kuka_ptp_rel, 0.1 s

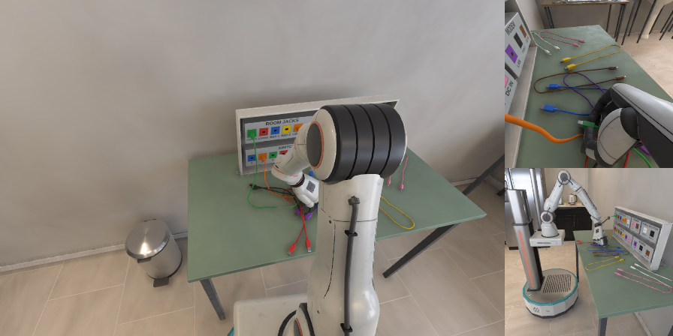R joints 2 23 122 -68 44 162, 600 -138 5, 53 0 -85, -42 -87 -27, 0, tips 22 55 153, 26 84 155, 9 62 94, -14 60 82, -31 58 75. Torso joints 461. Base. Camera 22 149 731, 71 -7 -70, -10 -100 0

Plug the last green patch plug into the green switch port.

PTP_REL {A1 0.29, A2 -0.11, A3 0.02, A4 0.01, A5 -0.12, A6 -0.23}
GRIP(15.6)
SET_thumb({thumb_x 0.0, thumb_y -2.8, thumb_z 0.5})
SET_index({index_x 0.1, index_y 1.9, index_z 0.9})
SET_ring({ring_x 0.1, ring_y -1.0, ring_z 1.1})
SET_little({little_x 0.4, little_y -0.5, little_z 3.6})
